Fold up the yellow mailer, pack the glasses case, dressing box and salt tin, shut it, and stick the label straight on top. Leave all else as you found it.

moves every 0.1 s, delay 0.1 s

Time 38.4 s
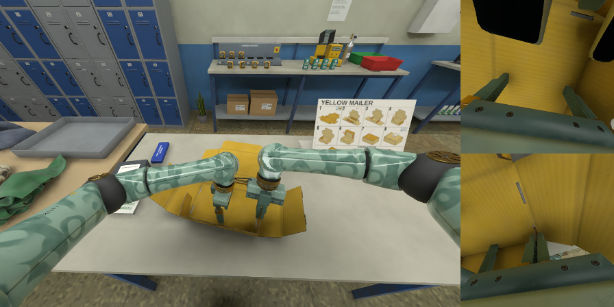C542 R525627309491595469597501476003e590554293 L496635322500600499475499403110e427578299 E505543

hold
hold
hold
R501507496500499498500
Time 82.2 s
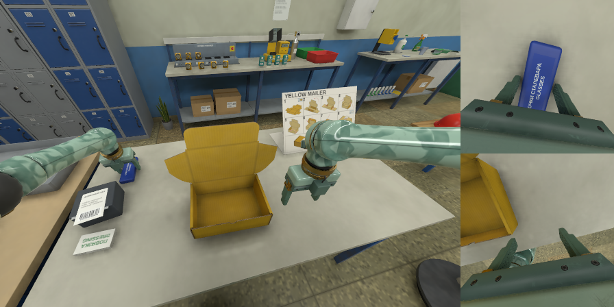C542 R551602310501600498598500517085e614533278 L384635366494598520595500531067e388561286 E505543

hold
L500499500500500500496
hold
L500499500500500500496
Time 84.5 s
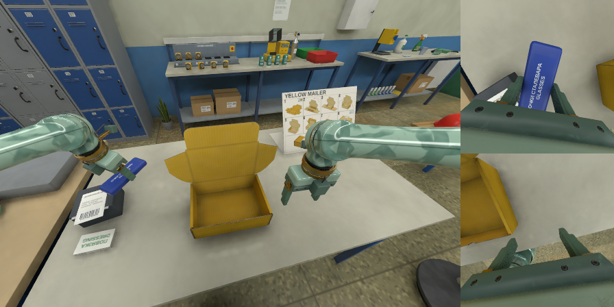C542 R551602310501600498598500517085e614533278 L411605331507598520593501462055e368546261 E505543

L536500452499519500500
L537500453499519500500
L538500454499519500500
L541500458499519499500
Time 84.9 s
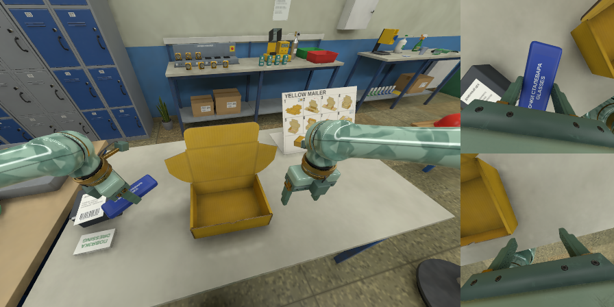C542 R551602310501600498598500517085e614533278 L426605312512598517579501438055e366544255 E505543

L547500474499518499500e510506526
L553500491500517500500
L557500504500516500500
L558500509500515499500
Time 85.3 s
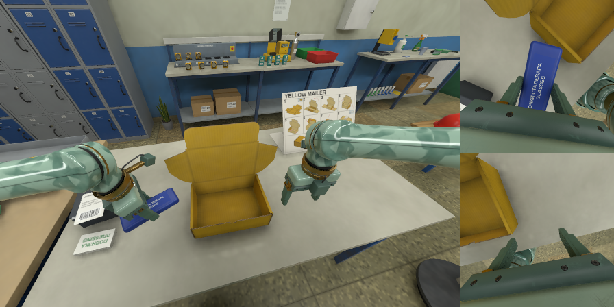C542 R551602310501600498598499517085e614533278 L447605303516598513561501420055e370547265 E505543

L558499511500514499500
L557499511500514499500
L557499511500514500500
L556499512500514500500
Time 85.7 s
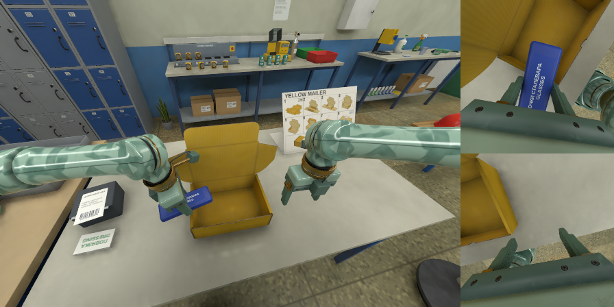C542 R551602310501600498598499517085e614533278 L471605308518598509542500409055e387552287 E505543

L556499512500514499500
L555503511500514499500
L545517509501511499500
L531534506501507499500
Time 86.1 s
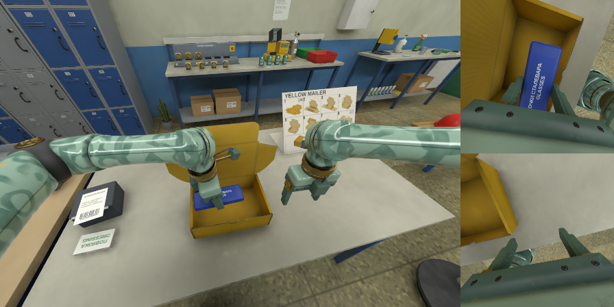C542 R551602310501600498598499517085e614533278 L494606313519598504523500403055e409554302 E505543

L516547503500504499500
L505552502
L500546501
L498536500
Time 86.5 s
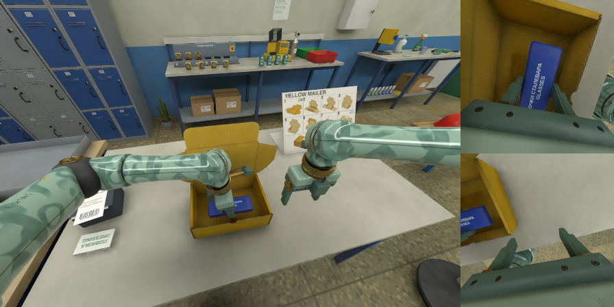C542 R551602310501600498598500517085e614533278 L500626315520598503518500402055e418566302 E505543

L498522500
L499511499
hold
hold
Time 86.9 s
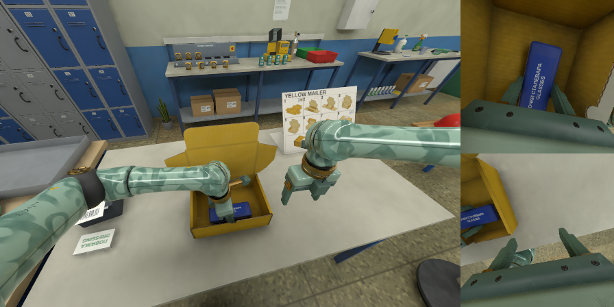C542 R551602310501600498598500517085e614533278 L500634314520598503518500402055e418573299 E505543

L499500500
hold
R500500500 L499500500500500500511
R503500506501501500500
R506500513502501500500 L500498500
R510500520503502500500 L500488500
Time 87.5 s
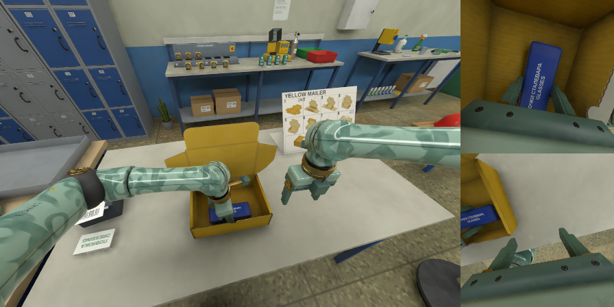C542 R551602311501600498599499517085e614534278 L500634315520598503518500402055e418573299 E505543

R512501524504502500500 L500475499
R513501527505503501500 L500460498
R513501527505503501500 L498451496500499500500
R514501527505503500500 L488451495500496500500
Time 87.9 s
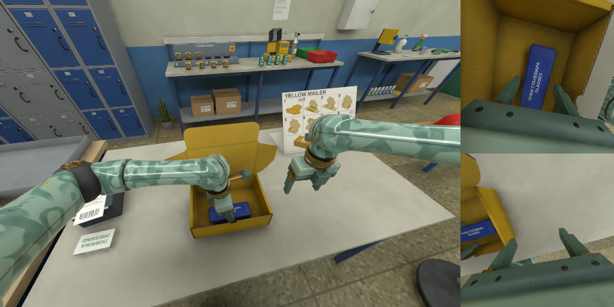C542 R556603321500600503599499514085e614535278 L500625314520598504518500402066e417567301 E505543

R514501527505503500500 L474459492499492501506
R513500527505503500500 L460475491499488501500
R513500527505502500500 L450489490498485501505
R513501527505502500500 L446497489498484501500
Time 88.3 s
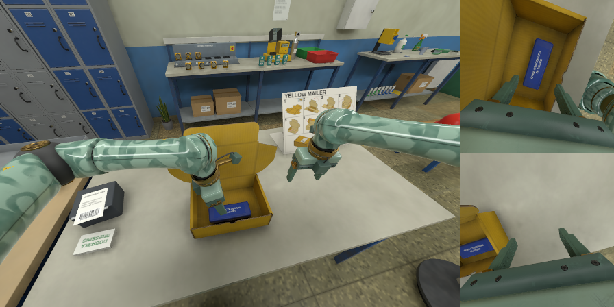C542 R562603333500600510600499509085e614537278 L490608312519598506529500404072e407555301 E505543

R513501527505503500500 L445500489498484502504
R513501527505503500500 L445500489498483502500
R513500527505503500500 L444500489498483502504
R513500526505503500500 L444501489498483502500
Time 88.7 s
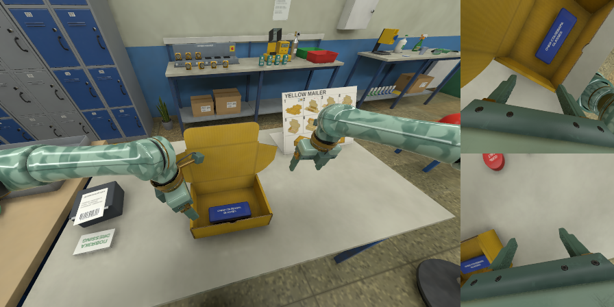C542 R567604344500599516600499506085e613539280 L467607308516598508551499414081e387552288 E505543

R514501527505503500500 L444501490498482502506
R513501527505503501500 L445501495497480502500
R514501527505502500500 L445501502497478502507
R513501527505502500500 L445502509497475502500
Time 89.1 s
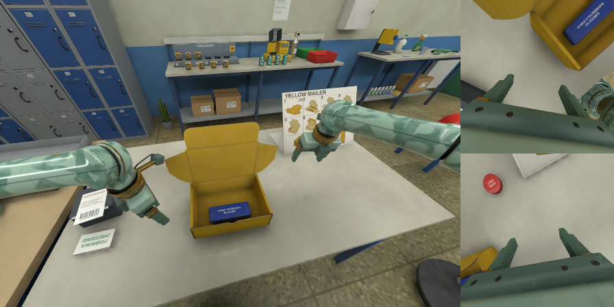C542 R573604356500598522600499501085e610542282 L444607304512599509571498430091e372548269 E505543

R513500527505503500500 L446503515498472503507
R513500527505503500500 L448503519498471503500
R514501527505503500500 L450502521497471503505
R511500522504502500500 L459502518498476502500
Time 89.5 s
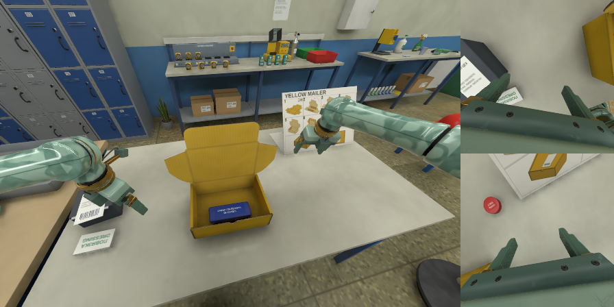C542 R579605368501596528600500497085e605544285 L421609310505599509593498463105e366544256 E505543

R508500517504502500500 L468501513499481502500
R504499509 L483500506500490501500
R501499503501500500500 L494499502500497501500
R501499500
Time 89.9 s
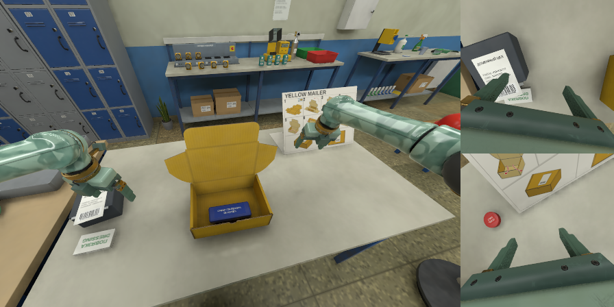C542 R582605375502595532600500495085e601546288 L408609315501600507600500490110e365544253 E505543

hold
R500500499 L501500499
hold
B500498504
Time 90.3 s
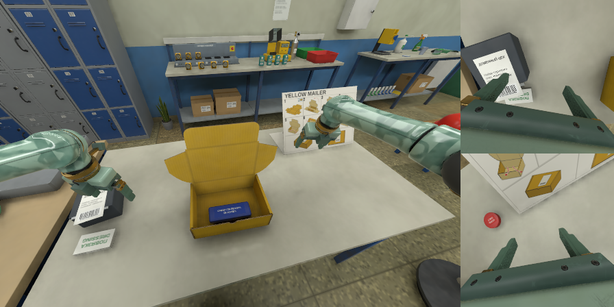C542 R582605375501595532600500495085e601546288 L407609316500600507600500490110e365544253 E505543

B501493517
B501485535
B502478551
B503474561
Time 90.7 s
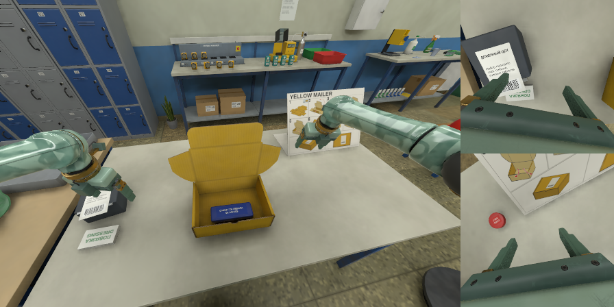C542 R582605375502595532600500495085e602546287 L408609315500600507600500490110e366544253 E505543

B503472565
B503472564
B503475558
B502481545
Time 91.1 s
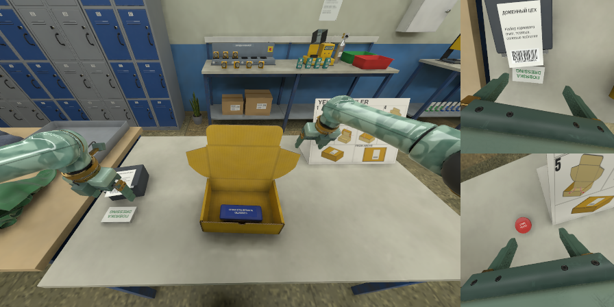C542 R582605375502595532600500495085e601546288 L408609315500600507600500490110e365544253 E505543

B501488529
hold
hold
hold
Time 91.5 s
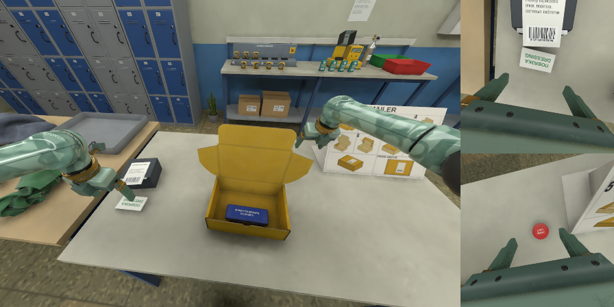C542 R582605375502595532600500495085e601546288 L408609315500600507600500490110e365544253 E505543

hold
R501509500 L500507503
R501519500 L499516508
R501530501 L499526513
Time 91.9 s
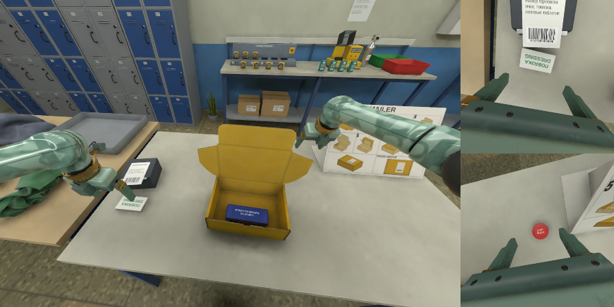C542 R582607375501595533600500495085e601546288 L407610316500600507600500490110e365544254 E505543

R501536501500500500497 L498532515500499500500
R501539501 L499535513
R501538501501500500497 L500535510
R500532500 L500530506
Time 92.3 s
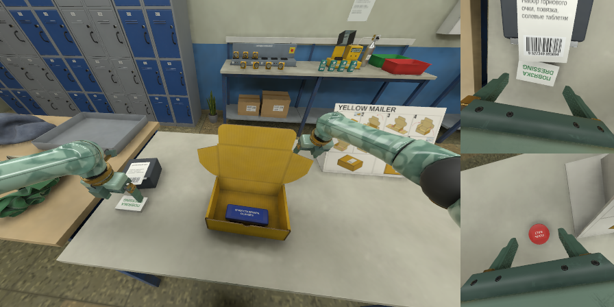C542 R583621375501595532600500495082e598554288 L407623322500600506600500491110e368548260 E505543

R500525499501501500497 L500523503
R500516499 L500516501
R500511500500500500497 L500511499
L500506499
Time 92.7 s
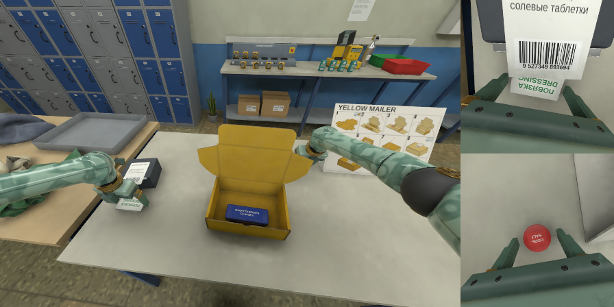C542 R583633375501594533600500495076e594560289 L407634323500600507600500491110e370553263 E505543

R500501499500500500497
hold
R500500499500500500497 L500499500500500499497
R500500500
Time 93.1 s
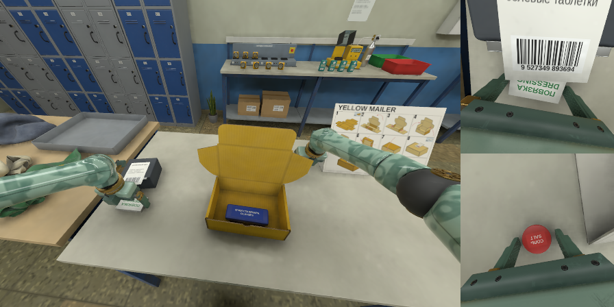C542 R583634376501594533600500495070e594561289 L407636323500600507600500491110e370553263 E505543

R500499500500500500497 L500499500500500500497
hold
R500499499500500500497 L501499499500500500497
hold
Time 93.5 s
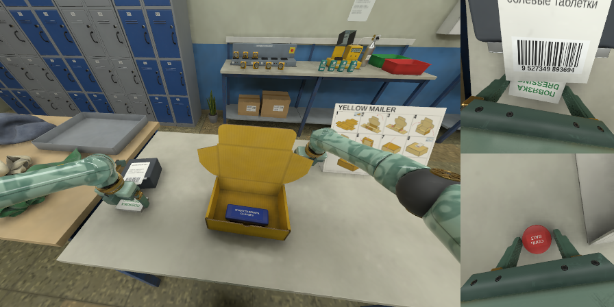C542 R583634376501595533600500495064e593561289 L407635324501600507600500491104e370553263 E505543

R500500500500500500497 L500500499500500500497
hold
R500499499500500500497 L500500500500500500497
R500499499
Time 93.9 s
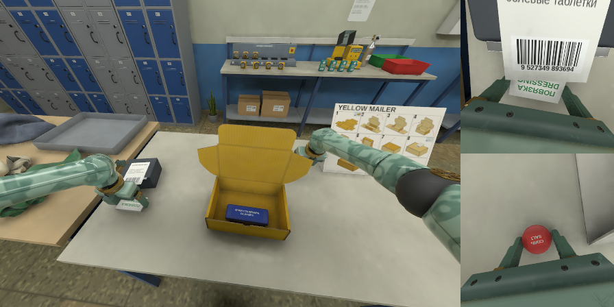C542 R583634376501595533600500495058e593561289 L407635323501600507600500491099e370553263 E505543

R500499500500500500497
L500500499500500500497
R500499500500500500497
hold
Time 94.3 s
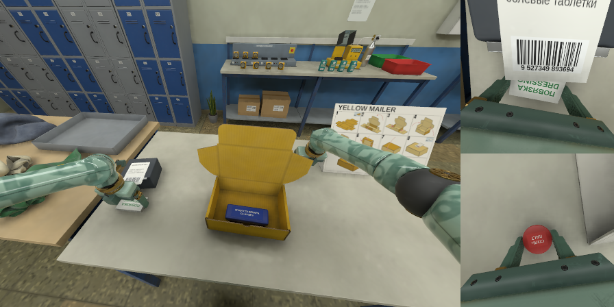C542 R583634376501595532600500495054e593561289 L407635323501600507600500491098e370553263 E505543

R500499499
L500500500
hold
R500498500 L500498499
R501492499 L501489494
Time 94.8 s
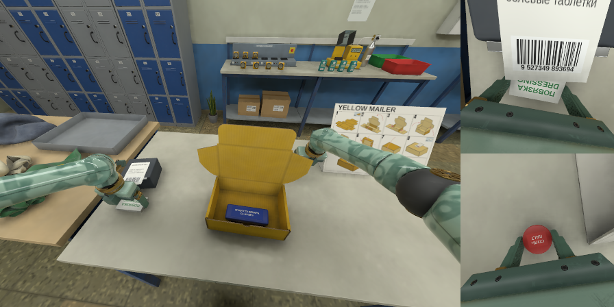C542 R583634376501595532600500495054e593561289 L407635323501600507600500491098e370553263 E505543

R503484496 L504478488
R506476491e521483493 L516468484
R507472486 L529464484500501500500
R508474480 L539465486
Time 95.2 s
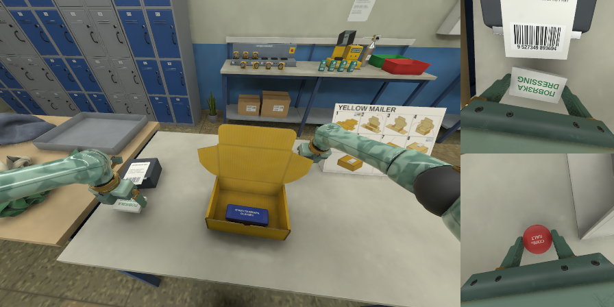C542 R585627373502594533600500495054e598558288 L412626319501600507600500491098e368550260 E505543

R509477476500501500500 L544469489500501500500
R509479473 L548476494500501500500
R509481472499501500500 L551482499e520499537
R508483470 L553486502500501500500e527501542
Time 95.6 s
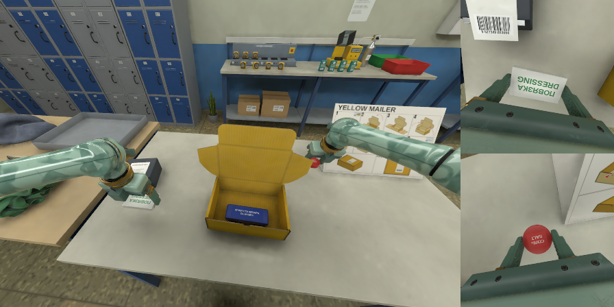C542 R588617363502594533600500494054e611551280 L430614315501600507599500490098e371549267 E505543

R507484469499501500500 L554487503e530500542
R504486467 L554488502500501499500
R502488467500501501500 L553488502
R500491466 L554490501499501500500
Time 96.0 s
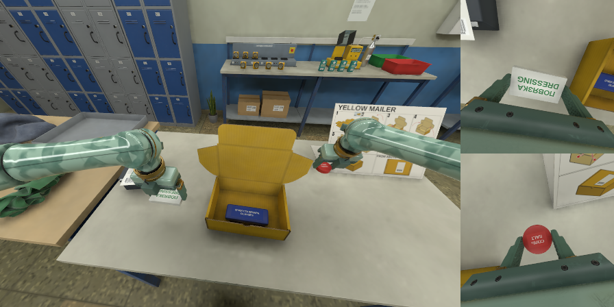C542 R591611350503594533600500492054e621546270 L453609317501600507599500488098e383549284 E505543

R499492466499501500500 L554492500500501500500
R498494465499501500500 L555495497
R496495465 L555497494500501499500
R495495465500501500500 L555497494
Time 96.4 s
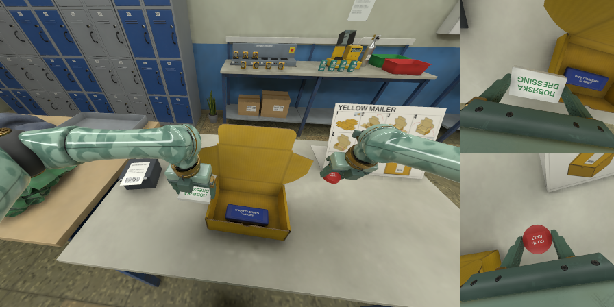C542 R590608336503594533600500491054e628544260 L476606316500600507599501488098e402547299 E505543

R495495465 L554498494
R492495466499501500500 L553498494e551501514
R488495468 L553499494500501499500e551504509
R482495472499501500500 L550508495
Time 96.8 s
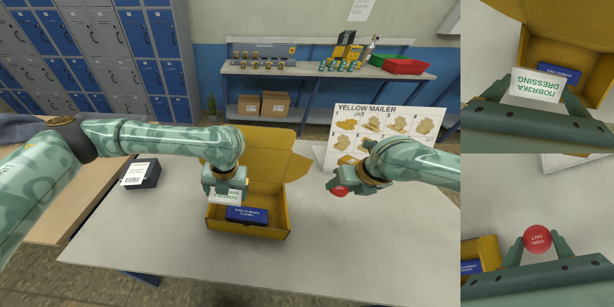C542 R587606322504594533599500489054e633543251 L499605314500600507599501487098e424546308 E505543

R477494476 L543518496
R472495481500501500500 L527535497
R469495487500501500500 L510546499
R467495490499501500500e490494524 L500544500
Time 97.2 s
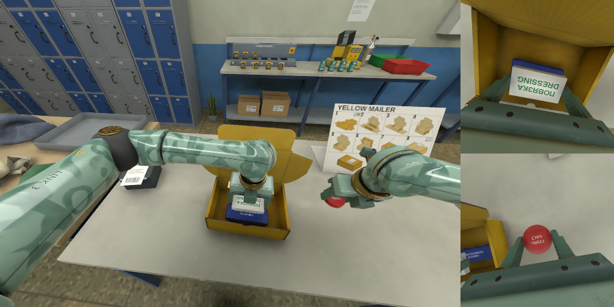C542 R577604313504594533599500488054e633543251 L515616313500600507599501486098e442552309 E505543

R467495491499501500500 L498534501
R473495493500501500500 L499521500
R480497495 L499510500
R489498497
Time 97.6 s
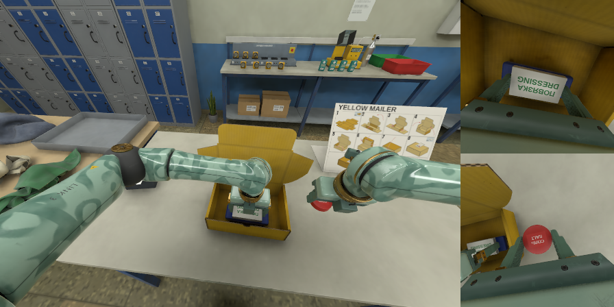C542 R565602309505594533599500486054e628540260 L515628313501600507599500486098e443562306 E505543

L499501500
hold
hold
L500500500
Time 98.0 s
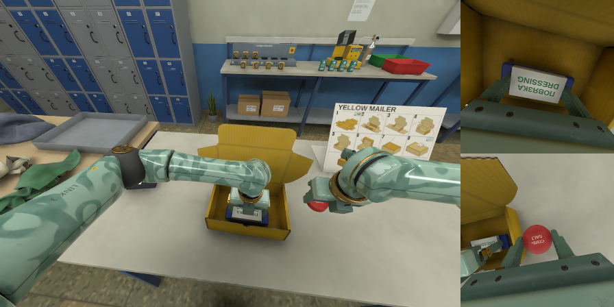C542 R563602309505594532599500486054e627540263 L514629313501600507599500486098e442562306 E505543

L500501500500500500512
hold
L500501499
hold
L500498499
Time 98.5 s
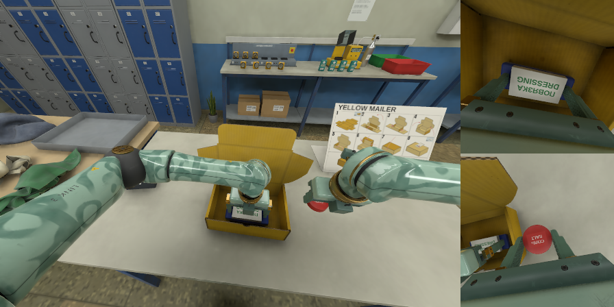C542 R563602309505594532599500486054e627540263 L514629313501600507599500486110e442563306 E505543

L500487499
R498500500 L499474499
R489500503 L497461496
R478500507499500500500 L493454492
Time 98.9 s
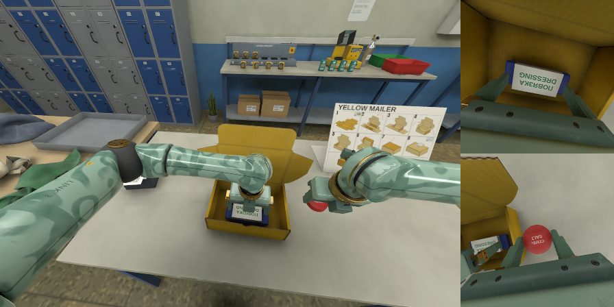C542 R563602309505594533599500486054e627540263 L514622313501600507599500486110e442559307 E505543

R466501513 L478460490e479473504
R458501516499500500500 L462471490e463481500
R453502517498500500500 L450482492e452487496
R453501517 L447488493499500501497e448491492
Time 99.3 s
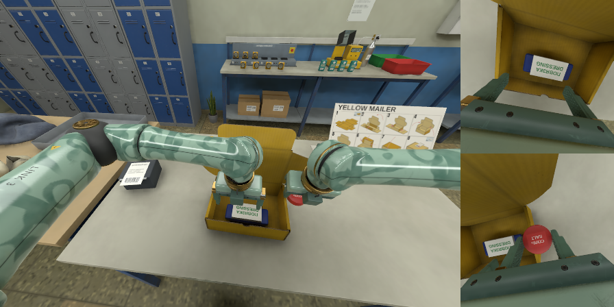C542 R548603315505595531599500486054e616539276 L503607309502600507599499486110e433548309 E505543

R454502517499500501500 L446492495
R453502517499500501500 L445494497498500501497
R454504517499500501500 L445495498496500501497
R457509517 L446495500496500501497
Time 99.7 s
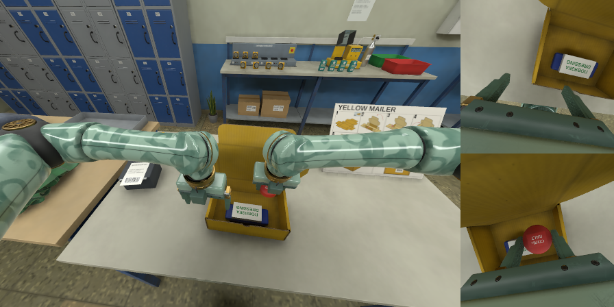C542 R528604322504596528599500486054e598539290 L481604307501600505599499486104e410545304 E505543

R471523514 L455497500496500501497
R485538511500500501500 L466498500497500501497
R495547509 L481499500498500501497
R500548506 L494499500499500501497
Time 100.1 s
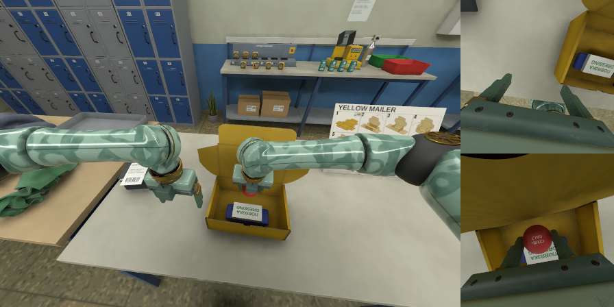C542 R517616328504596527599500486054e584546296 L464602307501600501599499486098e393544294 E505543

R502541503 L499500499500500501497
R502531501 L500500499500500501497
R502519500 L500499499500500500497
R501510500 L500499500500500500497
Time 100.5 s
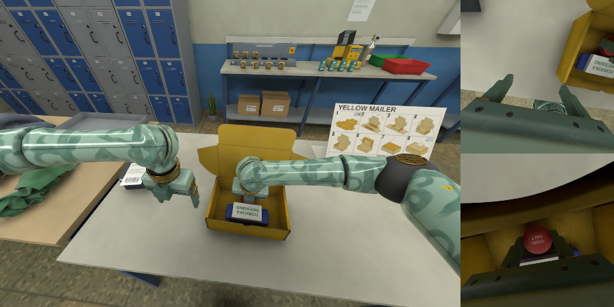C542 R517631329504596527599500486054e582557294 L463602307500600500599500486092e392544293 E505543

R501503500500500500500 L500500500500500500497
L500500499500500500497
R500500499 L500500499500500500497
hold
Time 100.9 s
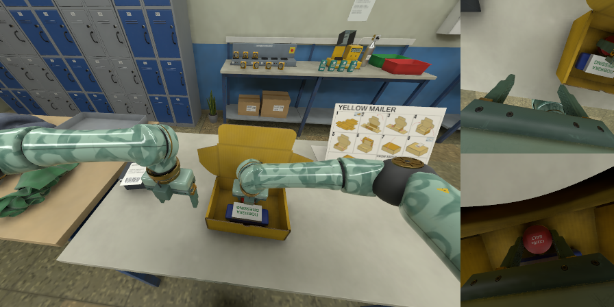C542 R517633329504596527599500486054e582559294 L463602307500600500599500486086e392544293 E505543

R500500499500500500511 L501499500500501500495
L502496504503505497500
R500497500 L504492508506510493492
R500486499 L507488512508515489500
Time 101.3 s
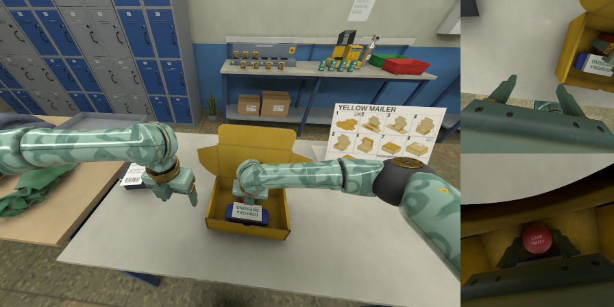C542 R517633329504596527599500486065e581559294 L464601308503600503598497481073e391544292 E505543

R500473499 L509485514510519486493
R500459497 L510483516511521484500
R500450493500499500500 L509483516512522484493
R503447491503494502497 L509483515512522485500
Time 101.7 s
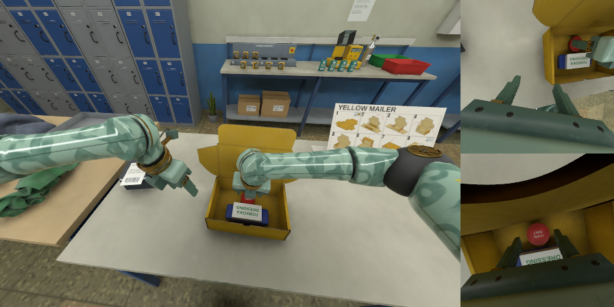C542 R517620328503596528599501486065e583553295 L468595315526596513587483453059e385548286 E505543

R509451490506488504500 L510482514512521485492
R516462490509482507497 L510482514512521484500
R520472490512476509493 L510482514512521484493
R522476489513473510500 L510482514512522485500
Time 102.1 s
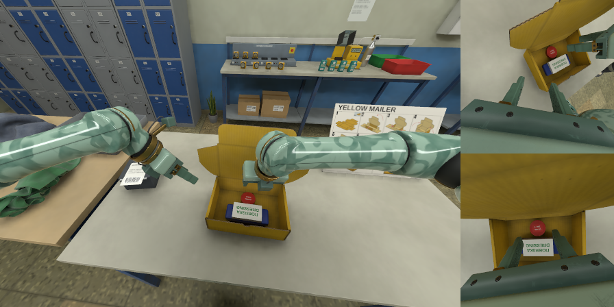C542 R521602325490592537599509507055e595543291 L471588321551584516563476426044e380552280 E505543

R522476490514473511495 L510481513512522485493
R522476493514473511500 L509481512512522484500
R523476497514473511496 L508481512511522484492
R524476501514472511500 L508481512512522484500
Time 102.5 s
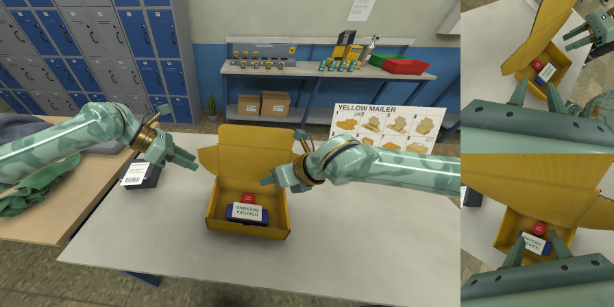C542 R531591321460580544586518547046e618547274 L475580327573567509531479407029e379556278 E505543

R524476505514473511496 L508482512512521485493
R525475507515473511500 L508482513512521484500
R526475507515473510496 L507482516511520485500
R526474506515473510500 L506487529508515489500
